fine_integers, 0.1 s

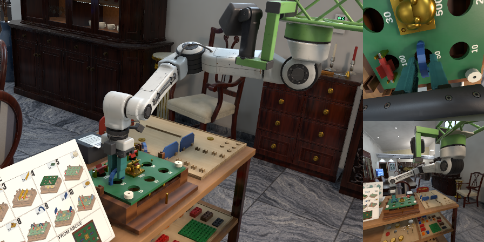R 738 404 116, 0 0 -100, -100 0 0, 24. Base. Camera -2 1268 720, 48 -80 -35, -84 -54 8
73793,40403,11625,22192,-22182,15,2438,0,0,0

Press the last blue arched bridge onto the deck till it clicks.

73794,40396,11614,22193,-22185,17,2438,-19,11,0
